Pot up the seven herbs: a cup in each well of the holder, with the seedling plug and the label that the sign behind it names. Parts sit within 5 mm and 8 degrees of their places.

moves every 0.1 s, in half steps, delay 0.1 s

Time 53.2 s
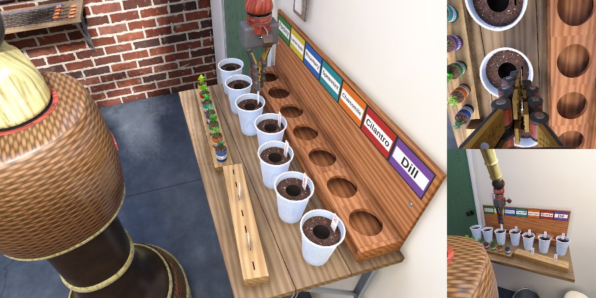C545 R522635455500600500598500522000e457488425

hold
hold
R498494499
R498494499
R498494499
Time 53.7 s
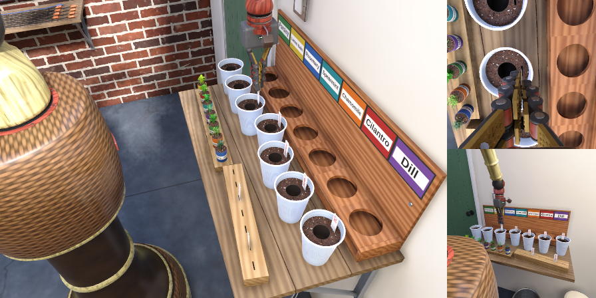C545 R522635454500600500598500522000e457488425

R497494498
R497496498
R497502498
R499508497
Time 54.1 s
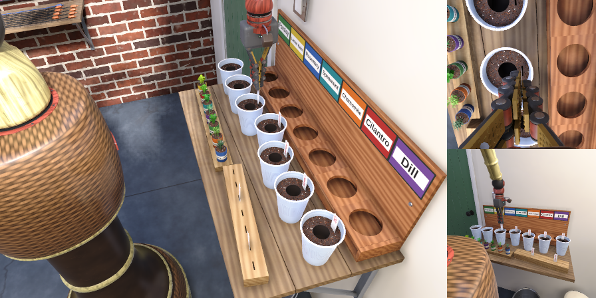C545 R522635454500600500598500522000e456488425

R499510497
R497498498
hold
hold
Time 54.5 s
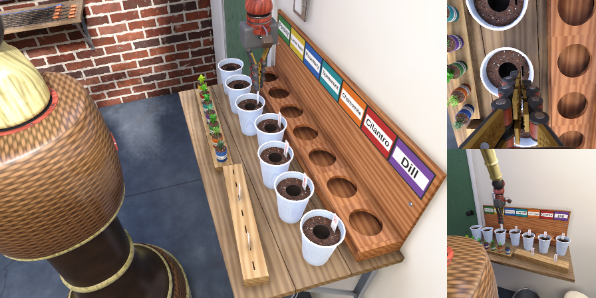C545 R522635454500600500598500522000e457488425

hold
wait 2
R499496497
hold
R499494497
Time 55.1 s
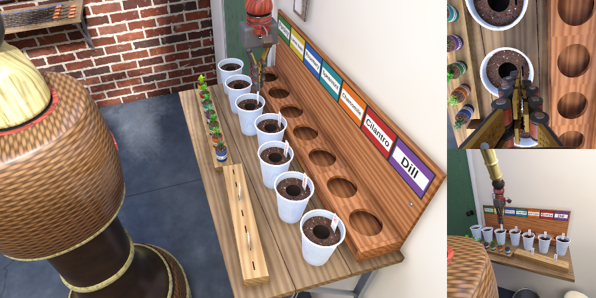C545 R522635454500600500598500522000e457488425

R498492499
R498494499
R498500499
R499506497
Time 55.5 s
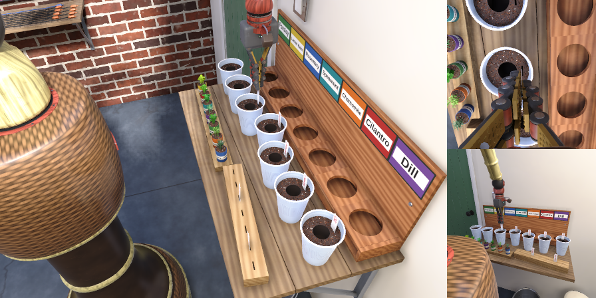C545 R522635454500600500598500522000e456488425

R499510497
R498496499
hold
hold
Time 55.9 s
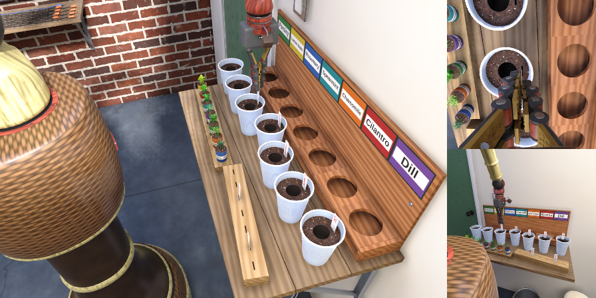C545 R522635454500600500598500522000e457488425

hold
hold
hold
hold
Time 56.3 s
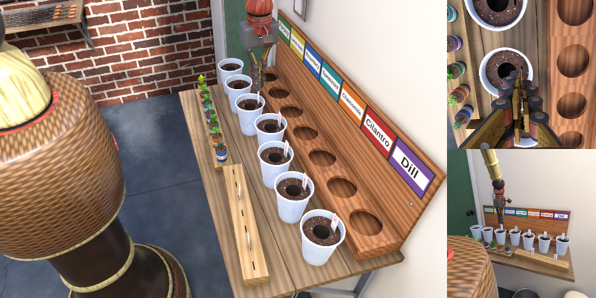C545 R522635454500600500598500522000e457488425

hold
R499494497
R501494498
R501494498
R501500498
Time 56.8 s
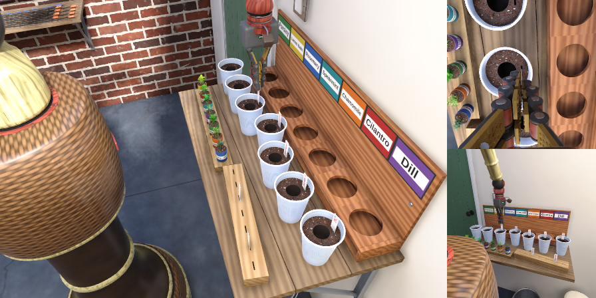C545 R522634454500600500598500522000e457488425

R498504499
R498508499
R497510498
R497496498
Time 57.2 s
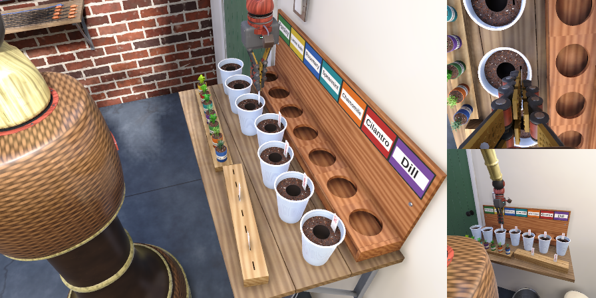C545 R523635455500600500598500522000e457489425

hold
hold
hold
hold
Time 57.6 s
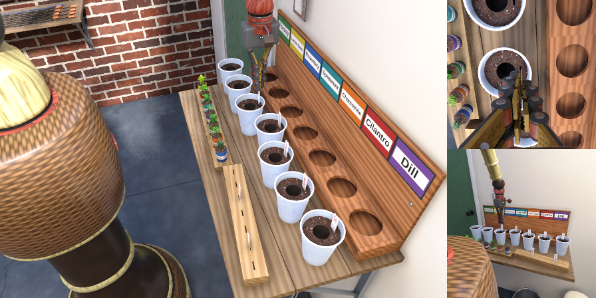C545 R522635455500600500598500522000e457489425

hold
hold
hold
R497494498
R495492497
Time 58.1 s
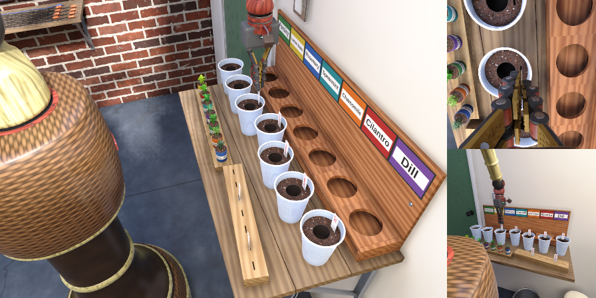C545 R522635454500600500598500522000e457488425

R492494497
R494502498
R497508498
R499510497
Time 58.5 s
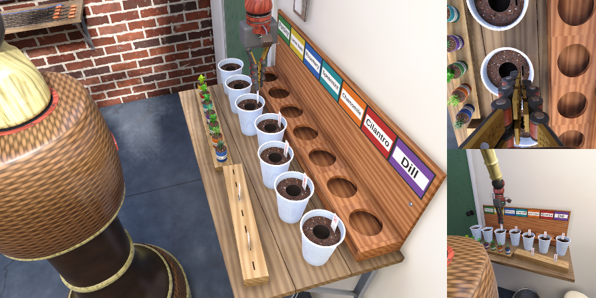C545 R521635454500600500598500522000e456488425

R498498499
R497498498
hold
hold
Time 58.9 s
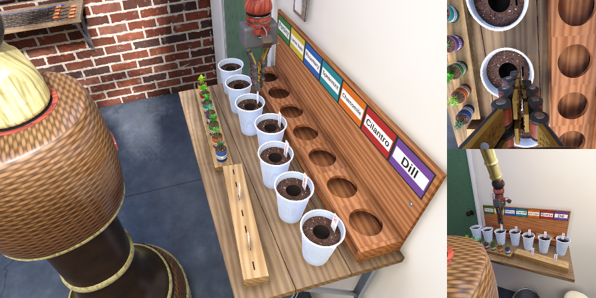C545 R521635454500600500598500522000e456488425

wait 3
R499496497
R499494497
R501492498500502500500
R503494499
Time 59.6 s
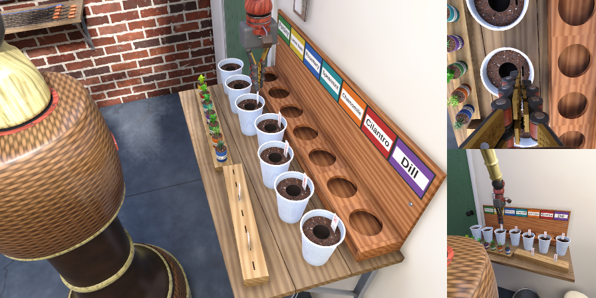C545 R521635454500600500598500522000e456488425

R501500498
R498506499
R498508499
R498508499
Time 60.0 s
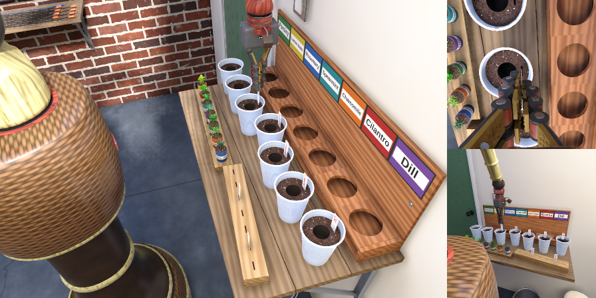C545 R522636454500600500598500521000e457489425

R498508499
R498508499
R499508497
R499508497
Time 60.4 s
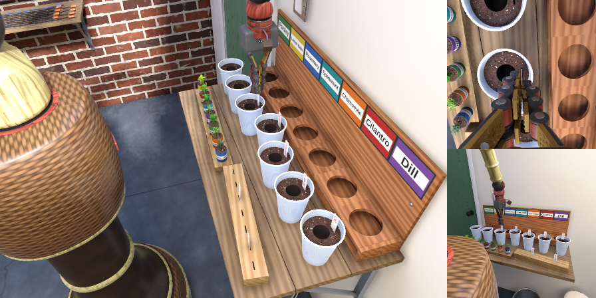C545 R522638455500600500598500521000e458491426

R497508498
R497508498
R498508499
R498508499
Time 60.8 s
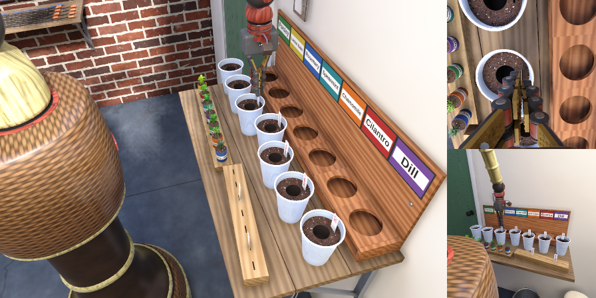C545 R522640454500600500598500521000e459492426

R498510499
R499510497
R499508497
R497508498500500500510
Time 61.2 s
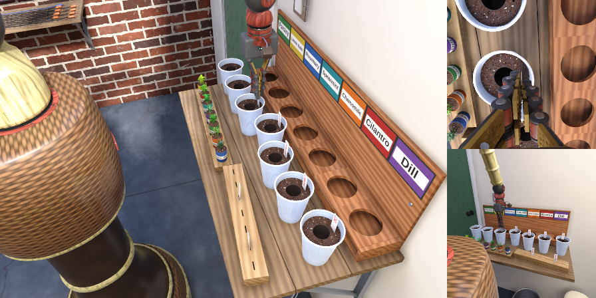C545 R522643454500600500598500521000e460494427

R497504498
hold
hold
hold
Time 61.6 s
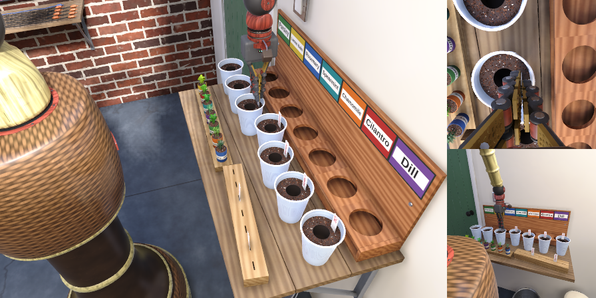C545 R522644454500600500598500521002e460494427

hold
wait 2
R498498499
hold
R498480499
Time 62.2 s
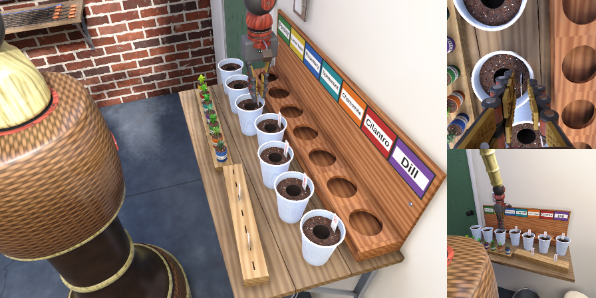C545 R522644454500600500598500521016e460495427

R499456497
R500434493
R495428485
R494444461
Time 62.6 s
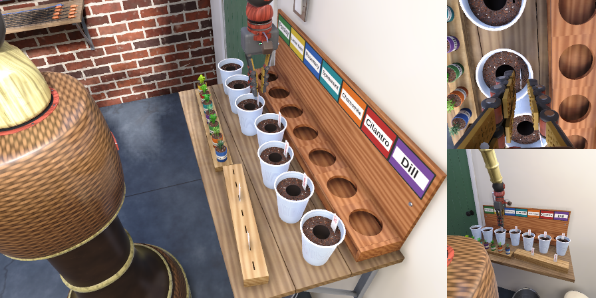C545 R522635454500600500598500521016e456487424

R493478429
R491506402500502500500
R491516388
R489518384
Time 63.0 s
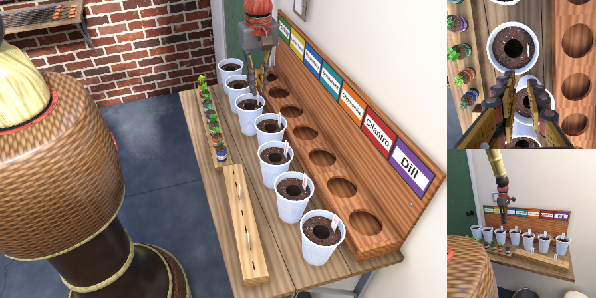C545 R520632438500600500598500520016e455483414

R486518384
R488518385497502501500
R488518385
R488520385498502499500
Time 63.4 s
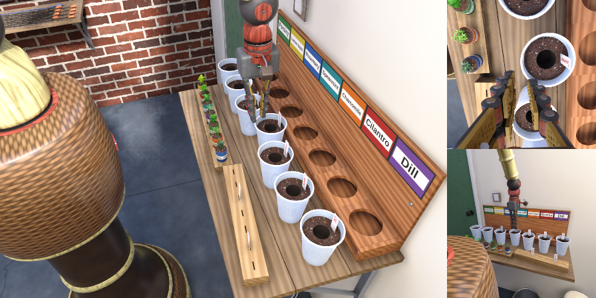C545 R518636414500600501598500519016e456483402

R488518385498502499500
R485518386
R487518387
R487518387498502499500
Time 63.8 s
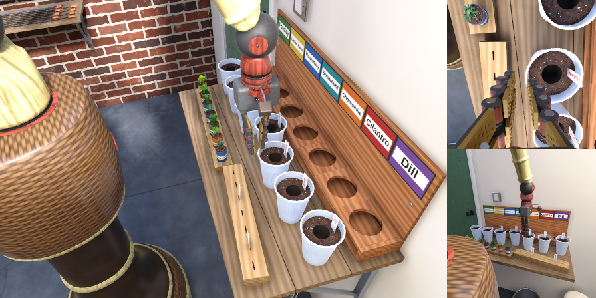C545 R515641390500600501598500518016e457485389

R487518387
R487518387497502501500
R487518387
R487518390
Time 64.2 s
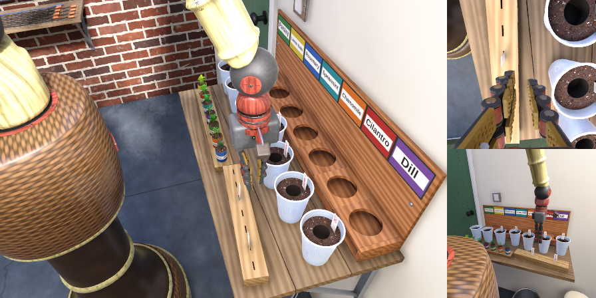C545 R513645366500600501599500517016e458488375

R487516394498502499500
R489512413
R493508436
R495504466
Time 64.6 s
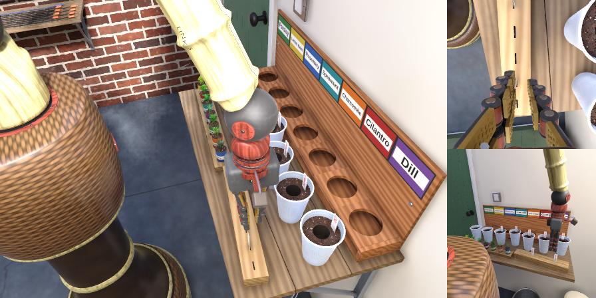C545 R510649345500600501599500516016e458492363

hold
R497496501
hold
hold
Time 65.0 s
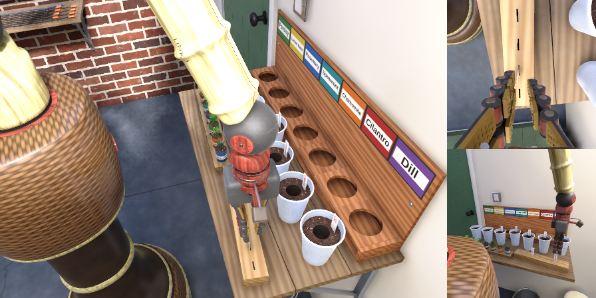C545 R510649343500600500599500516016e458492363

hold
hold
hold
R496496502
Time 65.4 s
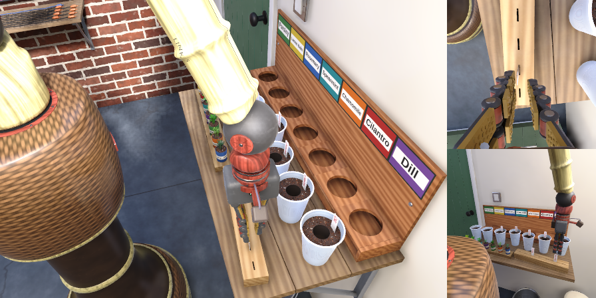C545 R510650342500600500599500516016e458492363

hold
hold
hold
R493514503500502500500
R491532504
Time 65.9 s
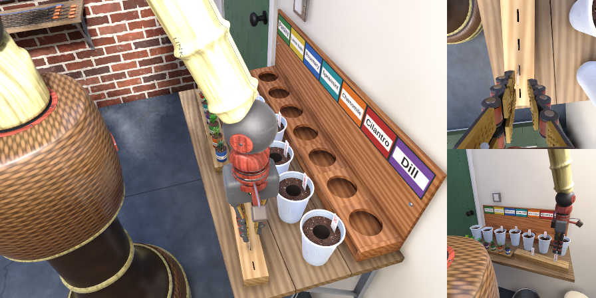C545 R510650342500600500599500516016e458492363

R491538504
R494530501
R497516501
hold
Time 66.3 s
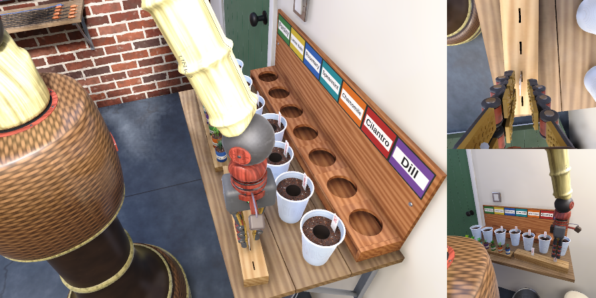C545 R509657343500600500599500515016e461497362

hold
R496494502500500500484
hold
hold
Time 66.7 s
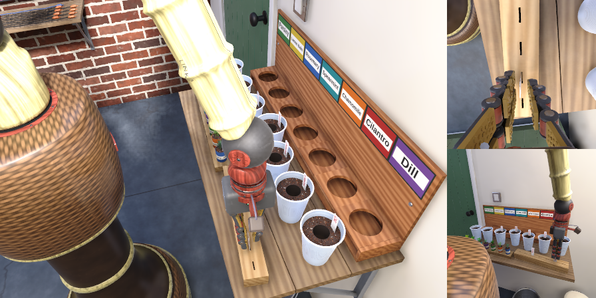C545 R509658343500600500599500515016e461497362

hold
hold
hold
hold
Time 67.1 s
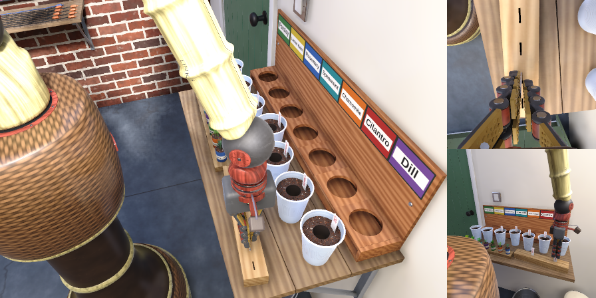C545 R509658343500600500599500515001e461497362

hold
hold
R497476501
R497450501
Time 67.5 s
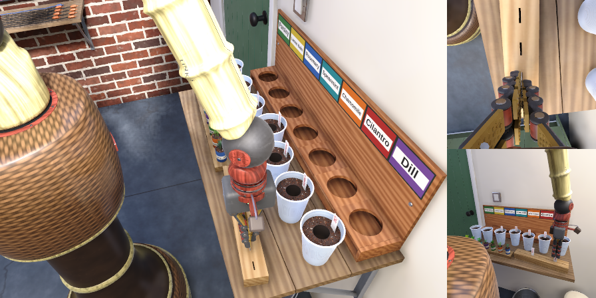C545 R509657343500600500599500515000e461496362

R499420502
R497406508
R498418529
R498444556
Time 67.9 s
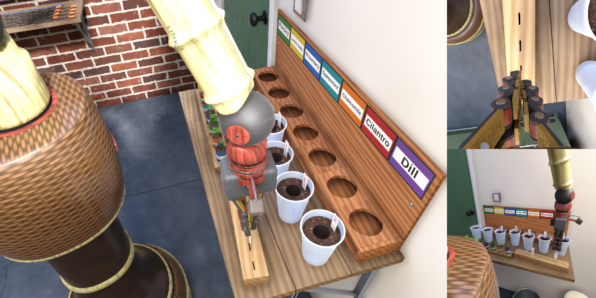C545 R509641344500600500599500515000e453484366

R500470585
R502482605500498500500
R500486612
R499484613503496499500
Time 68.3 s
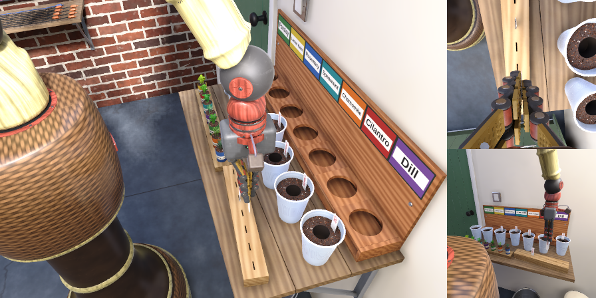C545 R510635363500600499599500516000e451480378

R498486610
R498486610502498501500
R498486610502498501500
R499486613
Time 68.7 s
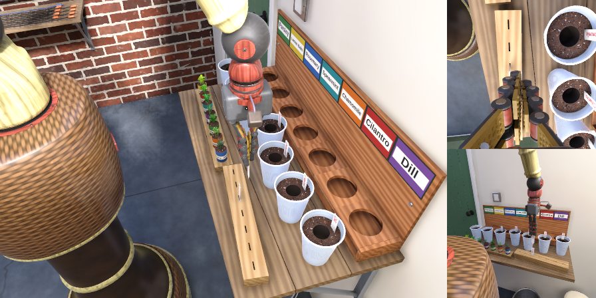C545 R510633386500600499598501518000e450478391

R499486613503496499500
R502484613
R500484612
R500486612503498499500
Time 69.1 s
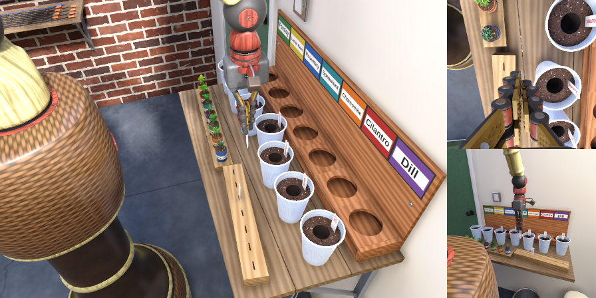C545 R511630410500600499598500520000e449477403

R497488612
R499486613502496501500
R500488612
R502490613503498499500
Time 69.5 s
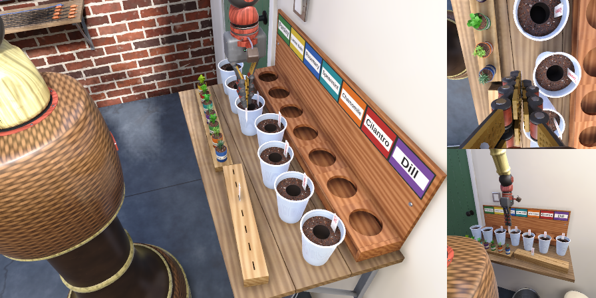C545 R511628433500600499598501522000e448478415

R500494612503498499500
R500496612
R500498609503496499500
R501498610
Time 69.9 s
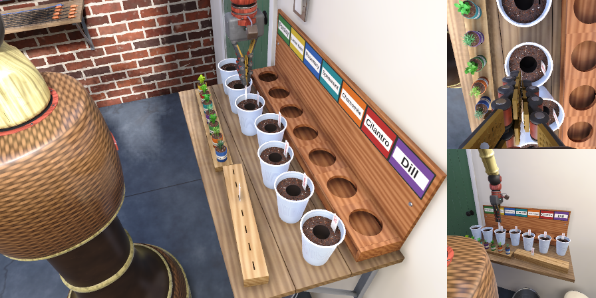C545 R512628457500600499597500523000e449482427

R502498605502498501500
R500502597502498501500
R500504574
R500504548
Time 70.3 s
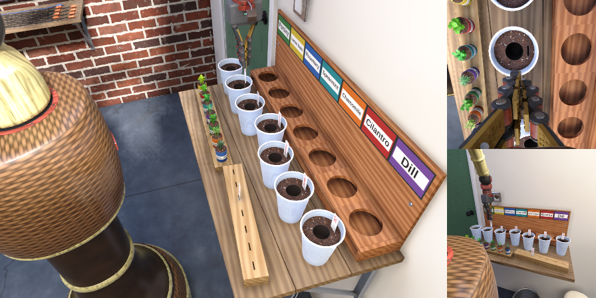C545 R513628479499600499597501525000e449488438

R500500522
hold
hold
hold
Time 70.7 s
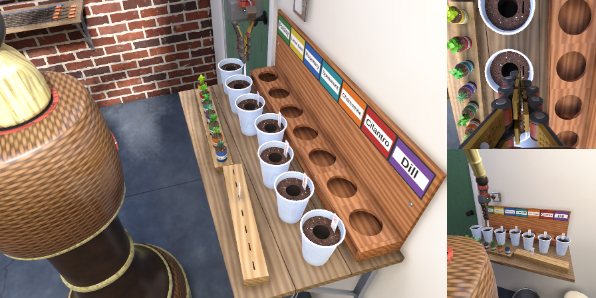C545 R513629484500600500597500525000e450489439

hold
hold
hold
R500496496
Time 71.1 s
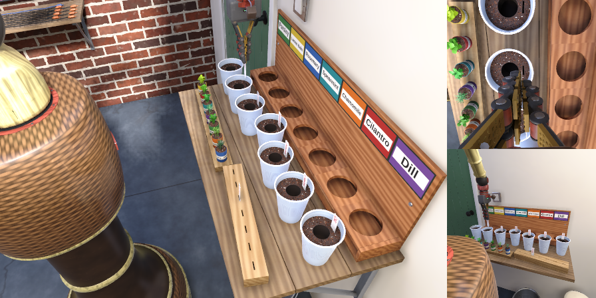C545 R513629484500600500597500525000e450489439

hold
hold
hold
R500500496
